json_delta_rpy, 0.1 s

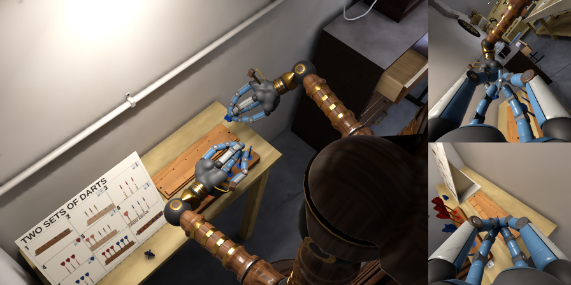R 639 -163 168, 42 70 -58, 14 -68 -72, 5, tips 0 -13 178, 13 0 179, 0 13 179, -13 0 180. L 489 -24 245, 8 -100 -1, -99 -8 -10, 22, tips 0 21 179, 21 0 179, 0 -21 179, -20 0 179. Base. Camera 46 575 1431, 37 -40 -84, -70 -71 3

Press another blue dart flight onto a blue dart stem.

{"right": {"position": {"x": -17.2, "y": 7.6, "z": 17.2}, "rotation": {"roll": 6.9, "pitch": -0.9, "yaw": 1.9}, "grip": 0.00}, "left": {"position": {"x": 14.6, "y": -3.9, "z": 5.9}, "rotation": {"roll": 0.1, "pitch": -3.4, "yaw": -1.4}}}
